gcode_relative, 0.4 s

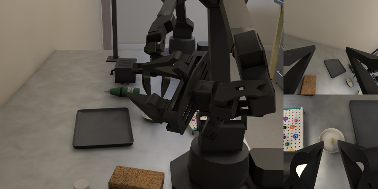R 194 162 56, 0 62 -79, 99 12 9, 29. L 229 544 261, 88 -47 -7, -39 -80 46, 66. Camera 213 1078 479, 2 -91 -41, -100 -3 0

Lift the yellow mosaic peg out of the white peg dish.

T1 G91 G1 X2.1 Y13.7 Z-16.1 A1.6 B4.1 C-3.9 S22.6
